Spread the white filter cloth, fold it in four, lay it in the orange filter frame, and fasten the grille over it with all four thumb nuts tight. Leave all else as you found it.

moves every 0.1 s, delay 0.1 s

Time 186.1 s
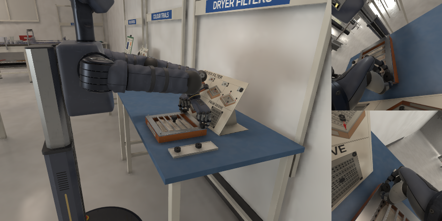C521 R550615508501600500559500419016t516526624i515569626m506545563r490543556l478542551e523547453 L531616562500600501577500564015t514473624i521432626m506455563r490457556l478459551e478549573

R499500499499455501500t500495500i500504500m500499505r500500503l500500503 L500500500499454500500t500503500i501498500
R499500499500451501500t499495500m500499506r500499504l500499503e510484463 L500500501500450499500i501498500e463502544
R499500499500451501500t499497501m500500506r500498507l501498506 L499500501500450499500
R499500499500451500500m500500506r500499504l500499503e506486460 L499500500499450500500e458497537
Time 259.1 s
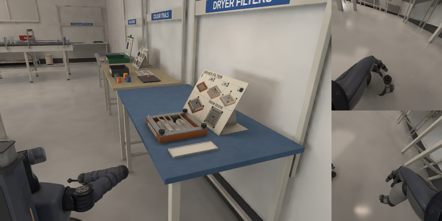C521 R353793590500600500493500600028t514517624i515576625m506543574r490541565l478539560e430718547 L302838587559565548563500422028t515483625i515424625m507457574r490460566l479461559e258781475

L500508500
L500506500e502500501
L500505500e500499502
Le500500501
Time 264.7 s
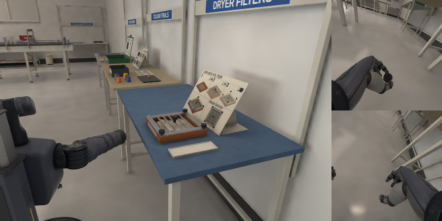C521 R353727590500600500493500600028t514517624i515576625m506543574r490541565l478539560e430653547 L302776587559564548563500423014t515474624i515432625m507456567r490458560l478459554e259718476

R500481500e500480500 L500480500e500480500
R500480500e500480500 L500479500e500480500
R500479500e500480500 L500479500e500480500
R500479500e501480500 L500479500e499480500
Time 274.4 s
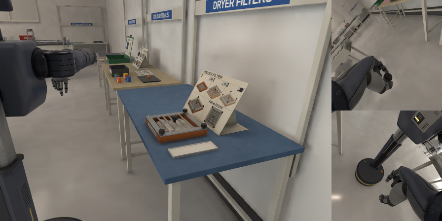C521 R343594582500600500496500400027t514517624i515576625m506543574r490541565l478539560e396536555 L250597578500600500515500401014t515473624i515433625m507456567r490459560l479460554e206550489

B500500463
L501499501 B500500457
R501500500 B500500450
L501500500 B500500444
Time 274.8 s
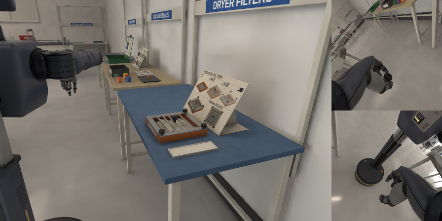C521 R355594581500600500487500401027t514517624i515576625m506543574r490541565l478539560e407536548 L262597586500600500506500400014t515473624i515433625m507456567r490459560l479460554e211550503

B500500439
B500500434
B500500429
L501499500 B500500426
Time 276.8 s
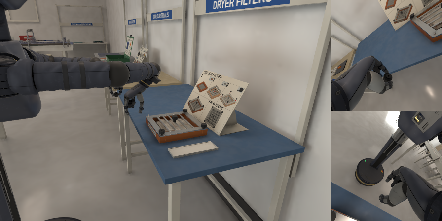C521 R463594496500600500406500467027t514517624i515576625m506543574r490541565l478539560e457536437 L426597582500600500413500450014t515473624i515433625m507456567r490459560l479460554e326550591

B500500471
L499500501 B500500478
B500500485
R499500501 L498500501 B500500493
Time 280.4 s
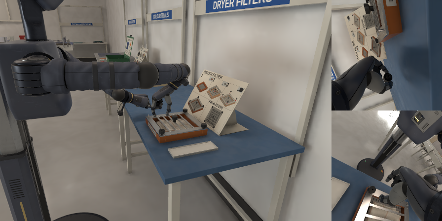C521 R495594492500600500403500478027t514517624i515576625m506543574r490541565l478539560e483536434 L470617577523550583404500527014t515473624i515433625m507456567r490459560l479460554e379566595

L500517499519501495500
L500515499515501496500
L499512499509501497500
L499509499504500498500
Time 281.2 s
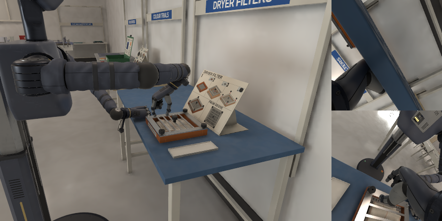C521 R495594492500600500403500478027t514517624i515576625m506543574r490541565l478539560e483536434 L470626577529519594405500530014t515473624i515433625m507456567r490459560l479460554e383577588

hold
Lt500497500i501503500
Lt500499500i500501500
Lt500501500i500499500
Lt500502500i500498500
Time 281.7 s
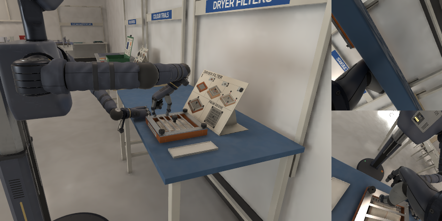C521 R495594492500600500403500478027t514517624i515576625m506543574r490541565l478539560e483536434 L470626577529519594405500530015t515474625i515432625m507456567r490459560l479460554e383578588

Lt500503500i500497500
Lt500504500i500496500
Lt500507500i500494500m500500503r500500502l500500502
Lm500501505r500502503l500501504
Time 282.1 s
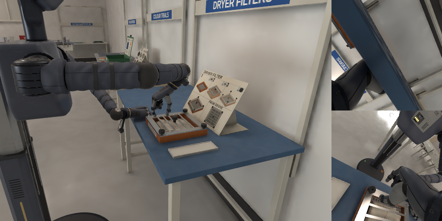C521 R495594492500600500403500478027t514517624i515576625m506543574r490541565l478539560e483536434 L470626577529519594405500530019t515477625i515429625m507456567r490459560l479460554e383577588

Lm499501505r500502503l500501504
Lm499500504r500501503
Li500499500
Ll500500501
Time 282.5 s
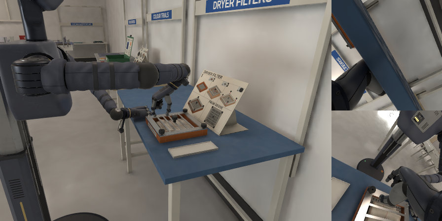C521 R495594492500600500403500478027t514517624i515576625m506543574r490541565l478539560e483536434 L470626577529519594405500530026t515482625i515424625m506457573r490461564l479461558e383577588

Lr500499501
Lr500499501
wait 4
L500499500
L500495500
L500491500
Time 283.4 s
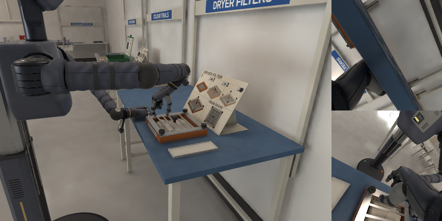C521 R495594492500600500403500478027t514517624i515576625m506543574r490541565l478539560e483536434 L470626577529519594405500530027t515482625i515423625m506456574r490460566l478461559e383577588

L500487499498500501500
L500484499494499502500
L500484500489497503500
L501486500484496504500e499485508
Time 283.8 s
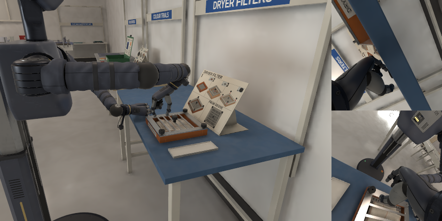C521 R495594492500600500403500478027t514517624i515576625m506543574r490541565l478539560e483536434 L470621577528523593404500529027t515482625i515423625m506456574r490460566l478461559e382575590

L501489501480494504500e499484508
L501491501476493505500e498485508
L501493500474492505500e498487507
L501493500474491503500e498487506
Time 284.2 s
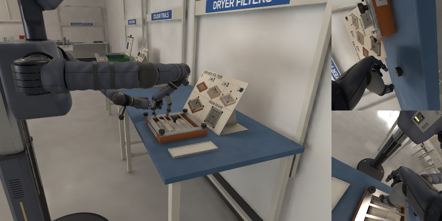C521 R495594492500600500403500478027t514517624i515576625m506543574r490541565l478539560e483536434 L470617577518551584402501521027t515482625i515423625m506456574r490459566l478461559e381568594

L501493502475489502500
L501494502475489502500
L501494502475488501500
L500495502476487500500
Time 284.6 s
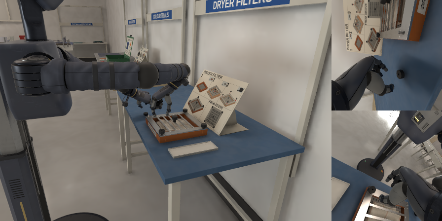C521 R495594492500600500403500478027t514517624i515576625m506543574r490541565l478539560e483536434 L470616576504580559400501505027t515482625i515423625m506456574r490459566l478461559e380563596

L500496502476487498500
L500497503476487497500
L499498503478487496500
L499499502481488496500
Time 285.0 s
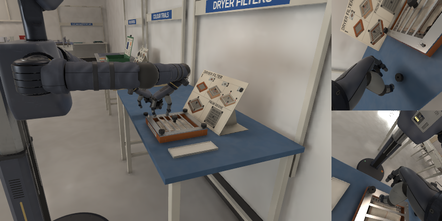C521 R495594492500600500403500478027t514517624i515576625m506543574r490541565l478539560e483536434 L470614576497597526401501484027t515482625i515423625m506456574r490459566l478461559e376560598

L499500502485490497500
L500499501489493497500
L500500500494496498500
hold
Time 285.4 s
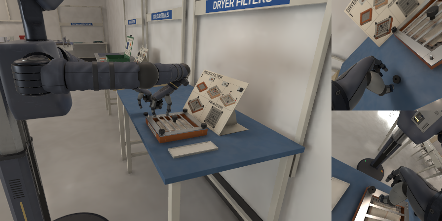C521 R495594492500600500403500478027t514517624i515576625m506543574r490541565l478539560e483536434 L470614576500600502405501469027t515482625i515423625m506456574r490459566l478461559e372559598

hold
hold
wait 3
L499504499
L499509498
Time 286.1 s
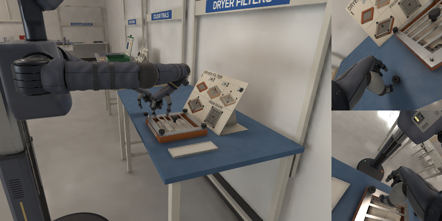C521 R495594492500600500403500478027t514517624i515576625m506543574r490541565l478539560e483536434 L470614576501600500405501468027t515482625i515423625m506456574r490459566l478461559e372559599

L499514497
L499517497
L498517498
L499514498
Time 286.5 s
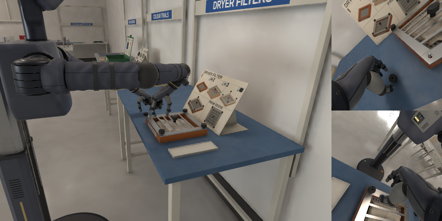C521 R495594492500600500403500478027t514517624i515576625m506543574r490541565l478539560e483536434 L469620575500600500405500468027t515482625i515423625m506456574r490459566l478461559e372561598

L499511499
L500508500
hold
hold
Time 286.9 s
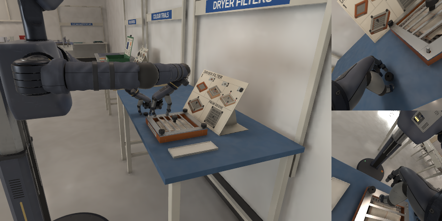C521 R495594492500600500403500478027t514517624i515576625m506543574r490541565l478539560e483536434 L469625574501600500405501468027t515482625i515423625m506456574r490459566l478461559e372563597

hold
Lt500491500i500508500
Lt500497500i500502500
Lt501493499i501507499m500500498r500500499l500500499
Lt500495500i500505500m500500501r500500501l501500500
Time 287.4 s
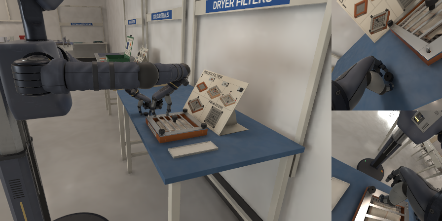C521 R495594492500600500403500478027t514517624i515576625m506543574r490541565l478539560e483536434 L469626574501600500405501468020t515477625i515428626m506456574r490459566l478461559e372563597

Lt500496500i499504500m500500501
Lt500497500i499503500l500500501
Lt500499500i500502500
Lt500495499i501506499m500500498r500500498l500500498
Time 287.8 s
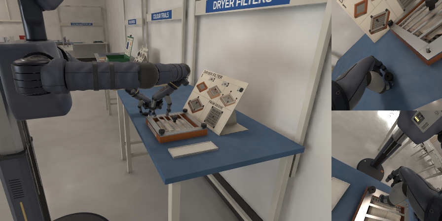C521 R495594492500600500403500478027t514517624i515576625m506543574r490541565l478539560e483536434 L469625574501600500405501468015t515474625i515431625m506457574r491460566l479461559e372563597

Lt500497499i501504499m500500497r500500497
Lt500495499i500505499m500500497
Lm500500497r499500497l500500498
Lm500500497l500499498
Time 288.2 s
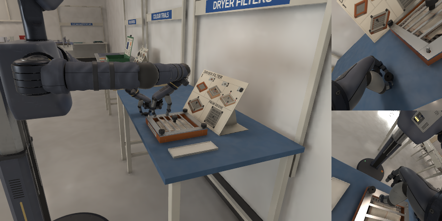C521 R495594492500600500403500478027t514517624i515576625m506543574r490541565l478539560e483536434 L469625574501600500405501468014t515474624i516432625m506457572r491460564l479461558e372563597

Lr500499498
hold
hold
R500501499 L500494500
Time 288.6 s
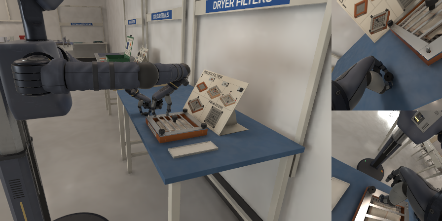C521 R495594492500600500403500478027t514517624i515576625m506543574r490541565l478539560e483536434 L469625574501600500405501468014t515473624i515432625m506457569r490459562l479460556e372563597

R500502499 L499488499t500495499i501505499m500500499r500500498l500500499
R500504499 L500481499e501489504
R500505498 L500476500500499500500l500500498
R500505498 L501475497500495500500m500499499
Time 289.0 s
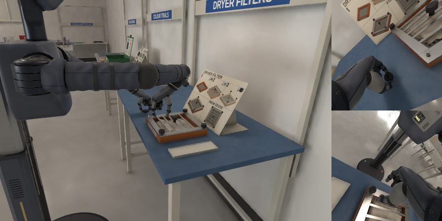C521 R495595492500600500403500478027t514517624i515576625m506543574r490541565l478539560e483537434 L469619574501600500405501468014t515473624i515432625m506457568r490459560l478460555e372561598

R500506498500501500500 L502476493500490500500t501494499i501506499
R500506498 L503479488500485501500m500500499r499499499
R501506498 L504483485500480501500m500500499
R501506498 L505486482500476500500t500493498i500507498
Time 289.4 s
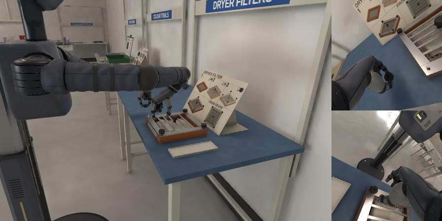C521 R495598491500600500402500478027t514517624i515576625m506543574r490541565l478539560e483538433 L470609571500600500413500451014t515473624i516432625m506456567r490458559l478460554e375560598

R500506498 L506489479500474500500t500492498i500508498m500500498r500500499l500499499
R500505498 L506492477500473500500i501509498r500499498l500499498
R501505497 L506495476500473501500m500499498
R501505498500501500500 L506497478501475501500t501492498m500499498r500499498
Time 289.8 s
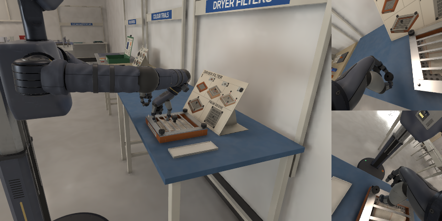C521 R496600490500600500402500478027t514517624i515576625m506543574r490541565l478539560e483540432 L472605561501600499439500421013t515473624i515433625m506456565r490458558l478459552e390568592

R500505498 L506499479501478501500i501508498e537505480
R500504498 L506500479500479500500e539474493
R500504499 L505499481500478500500e542450500
R500505499 L504499484500477501500e541447495
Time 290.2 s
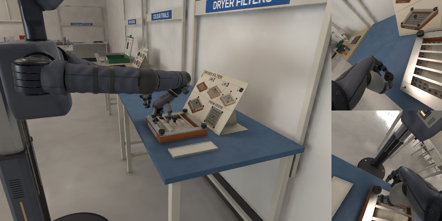C521 R496603489500600500402500479027t514517624i515576625m506543574r490541565l478539560e483541432 L475604552501600500469500405014t515473624i515433625m506455563r490457556l478459552e407567584

R500505498 L504499484499477501500e536458488
R500505498 L504499484499477500500e531467484
R500504499 L503499487500481500500e523478485
R500502499 L502499491500487500500e515488488
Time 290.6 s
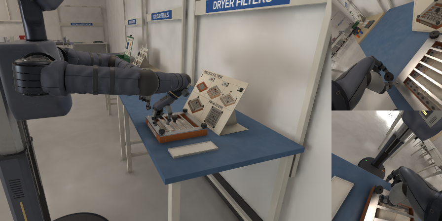C521 R496605489500600500402500479027t514517624i515576625m506543574r490541565l478539560e483542431 L476604545501600500503500400014t515473624i515433625m506455563r490457556l478459552e423548580

L501500495500493500500t501493499i501507499e508495493
Lt500496499i500504499m500500501r500500501
Lm500501503r500501502l501500501
Lr500501503l501501502
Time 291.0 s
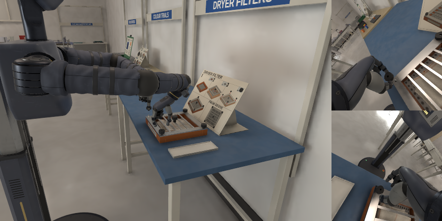C521 R496605488500600500402500479027t514517624i515576625m506543574r490541565l478539560e483542431 L477604543501600501513501401014t515473624i515432625m506455564r490457557l478459552e428545576

Lm500501503l501501502
hold
hold
R500504500 L499502499
R500508500 L499505499e501495500
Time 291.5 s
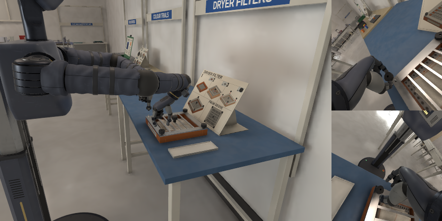C521 R496605488500600500402500479027t514517624i515576625m506543574r490541565l478539560e483542431 L477604543501600501513501401014t515473624i515432625m506456567r490458559l479460554e427545576

R499511500 L499508498e502495499
R500513500 L499508498e502495499
R500514500 L498509499e502498498
R500512500 L499508500e501498499
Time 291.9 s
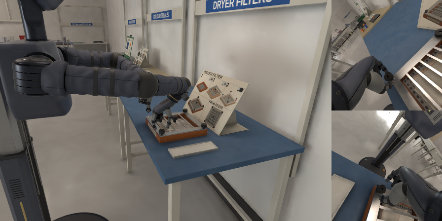C521 R496610489500600500402500479027t514517624i515576625m506543574r490541565l478539560e482545432 L476607542501600501512500401014t515473624i515432625m506456567r490458559l479460554e428543576

R499509500 L499507500e502495499
R499507500 L500504500e502495499
L500502499e501499499
Le500499500
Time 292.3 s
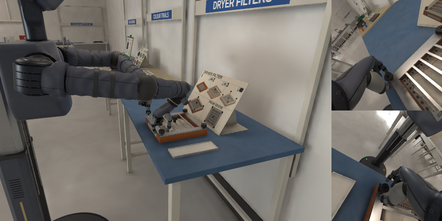C521 R496614489500600500402500479027t514517624i515576625m506543574r490541565l478539560e482547433 L476610543501600501512500401014t515473624i515432625m506456567r490458559l479460554e429542575

R500500500
hold
hold
L501500500
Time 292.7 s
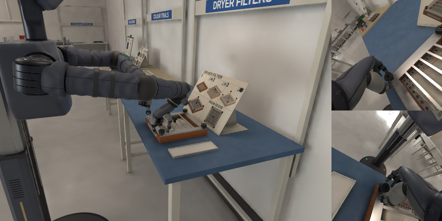C521 R496615489500600500402500479027t514517624i515576625m506543574r490541565l478539560e482547433 L476611542501600501512501401014t515473624i515432625m506456567r490458559l479460554e429542575

Le502493499
L500501500
L500501500e501493500
L500502500e502495498
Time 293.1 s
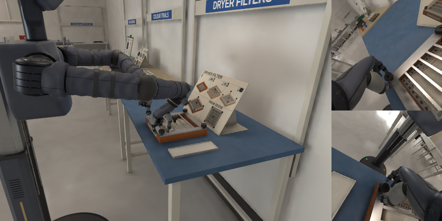C521 R496615489500600500402500479027t514517624i515576625m506543574r490541565l478539560e482547433 L476611542501600501512500401014t515473624i515432625m506456567r490458559l479460554e430540575

L500502500
L500504500
L500504500
hold
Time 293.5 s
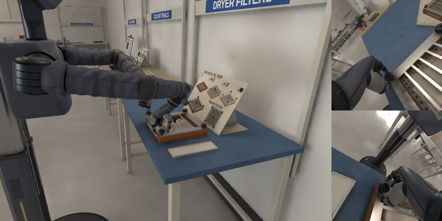C521 R496615489500600500402500479027t514517624i515576625m506543574r490541565l478539560e482547433 L476612542501600501512500401014t515473624i515432625m506456567r490458559l479460554e430539574

hold
hold
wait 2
L500501500
L500503500
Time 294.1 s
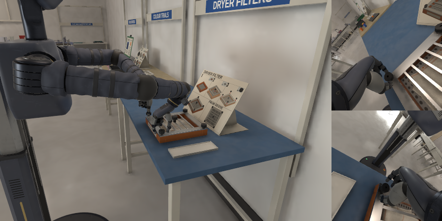C521 R496615489500600500402500479027t514517624i515576625m506543574r490541565l478539560e482547433 L476613542501600501512501401014t515473624i515432625m506456567r490458559l479460554e430540574

L500503500
L500503500
L499503500
L499502500
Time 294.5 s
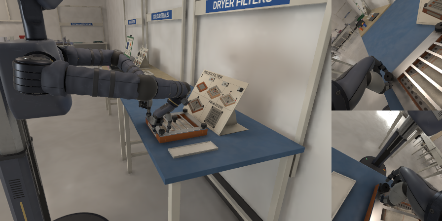C521 R496615489500600500402500479027t514517624i515576625m506543574r490541565l478539560e482547433 L476614542501600501513501401014t515473624i515432625m506456567r490458559l479460554e430540574

L500501500
hold
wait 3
R500500500500501500500t501509500i500492500 Lt500491498i502509498m500500501r500501501l500500501
R500500500500502500500t501512500i500489500 L500500500499502500500t501484496i503516496r500501500
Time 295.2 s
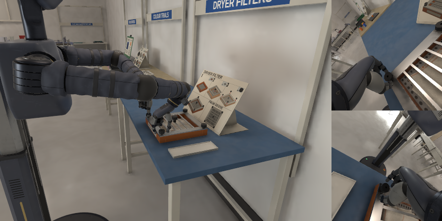C521 R496615489500600500402500479027t515517624i515576625m506543574r490541565l478539560e482547433 L476614543501600501512501401014t515473624i515432625m506456567r490458559l479460554e430541574

R500500499500502500500t501505499i500496499 Lt501480494i503520494m500499498r500499498l500499499
R500500500500502500500t501518495i502483495m500500498r500500498l501500498 L500500500500502500500i503520494r500499497l500499498
R500500500500502500500t503532488i504470488m500500497r500500497 L500500500500502500500m500500497
R500500500500502500500t503533487i504470488m500500497l501500497 L500500500500502500500m500499498r500499498l500499498
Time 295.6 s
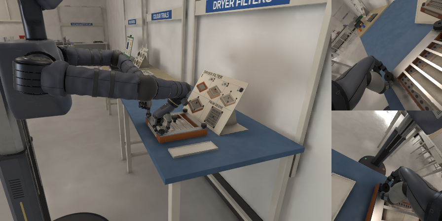C521 R496615489500600500402500483013t516527624i516566624m506543573r490541565l479539559e482547433 L476614543500600500509500400012t514472624i516433625m506456565r490458558l478459553e430541574

R500500499500502500500t504529489i501474489m500500497r500500497 L500500500500502500500t502482495i502518494m500499498
R500500499500504500500t511532487i495473487m500500497r500500497l501500498 L501500500500504500500
R499500499500514500500t515531487i495471486m500500497l501500498 L501500500500514500500
R499500499500526500500t517535484i495468483m500500497r500500497l500500498 L500500500500525500500t503483495i503516495
